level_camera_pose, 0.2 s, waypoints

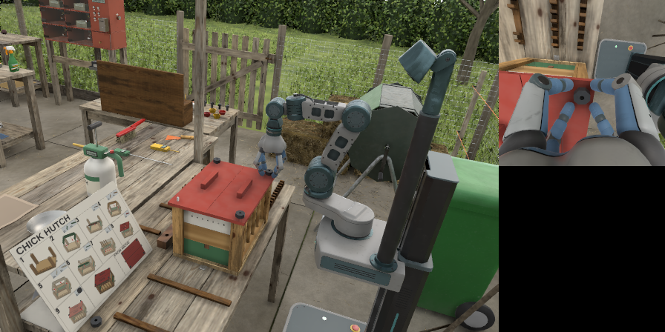R 135 688 1330, 0 100 0, 52 0 -86, 48, tips 0 -34 157, 34 0 157, 0 34 157, -33 0 157. Base. Camera 950, 4 45 89, 100 -8 0
R534672583500600500552500414048t500500500i500500500m500500500r500500500 B500500500

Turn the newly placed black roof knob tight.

R534672583500600500551500414042t500505500i495500500m500495500r506500500
